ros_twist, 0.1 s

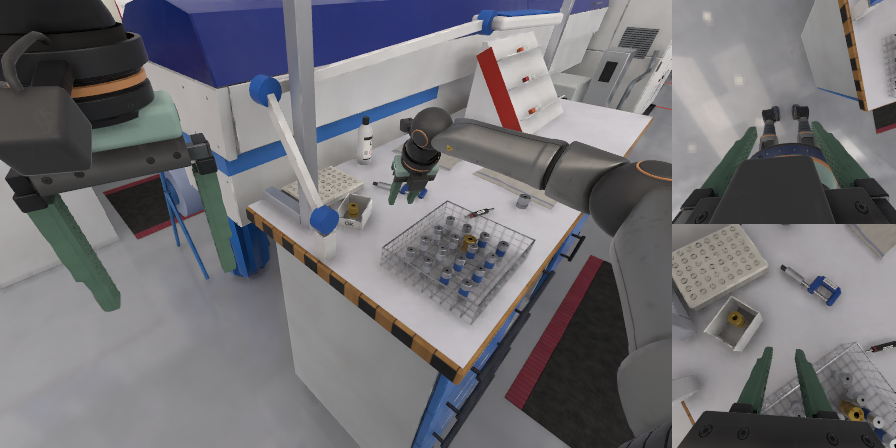R 600 -460 89, 41 -17 -90, -38 -93 0, 32. L 348 -5 297, 0 0 -100, 0 -100 0, 80. Camera 117 -40 494, 70 -37 -61, -46 -89 0

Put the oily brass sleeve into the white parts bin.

right_twist: {linear: {x: -0.231, y: -0.147, z: -0.006}, angular: {x: 0.21, y: 0.30, z: -1.49}}
right_gripper: {position: 0.032}
left_twist: {linear: {x: 0.000, y: 0.000, z: 0.000}, angular: {x: 0.00, y: 0.00, z: 0.00}}
left_gripper: {position: 0.080}
